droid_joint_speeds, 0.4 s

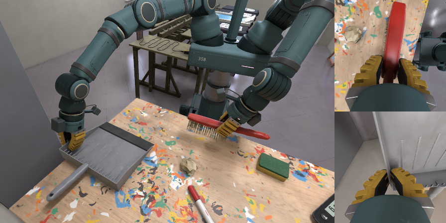R joints 28 77 5 37 -25 39 -3, 736 -465 843, 33 -8 -94, 23 97 0, 1. L joints -13 58 -8 94 16 32 77, 567 6 917, -5 -37 -93, -99 14 0, 31. Torso joints 190. Camera 1030 -90 1323, -75 -16 -64, -26 96 7

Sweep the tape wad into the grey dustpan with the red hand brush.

[0.00, 0.00, 0.00, 0.01, 0.00, 0.00, 0.00, 1.00, -0.16, -0.14, -0.14, 0.22, 0.37, -0.38, 0.57, 0.94, 0.000]
